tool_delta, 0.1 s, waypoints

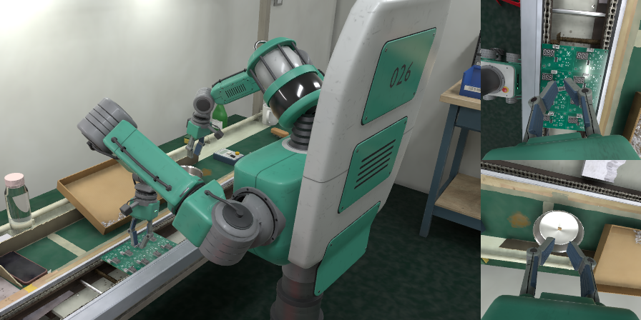R -127 763 1694, -16 98 13, -61 0 -79, 24. L -249 860 1250, -12 96 -24, -95 -4 31, 13. Base. Camera 908, 2 42 91, 100 -6 0

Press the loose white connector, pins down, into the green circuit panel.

R500500500500502500500 L480478507496505529496 B501500500
